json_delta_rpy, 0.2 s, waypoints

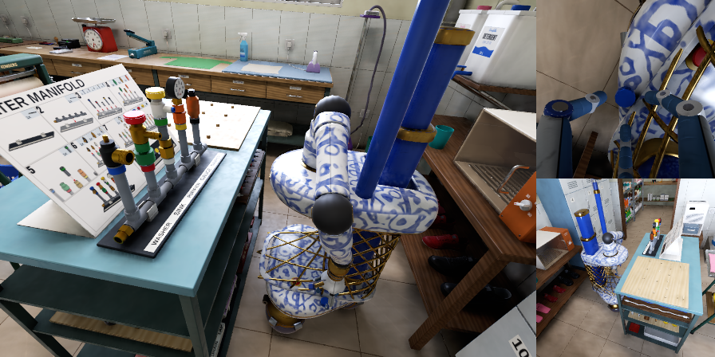R -50 194 311, 0 -1 -100, 0 -100 1, 61, tips 0 -39 146, 34 19 146, -33 19 146. Base. Camera 150 754 1235, 10 -81 -58, -98 -16 6

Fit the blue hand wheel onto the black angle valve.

{"arm": {"position": {"x": 0.0, "y": 0.1, "z": -14.2}, "grip": 0.37, "thumb": {"thumb_x": 0.0, "thumb_y": 4.0, "thumb_z": 0.0}, "index": {"index_x": -4.0, "index_y": -2.0, "index_z": 0.0}, "middle": {"middle_x": 4.0, "middle_y": -2.0, "middle_z": 0.0}}, "base": {"forward": 0.1, "left": 0.0, "turn_left": 0.0}}
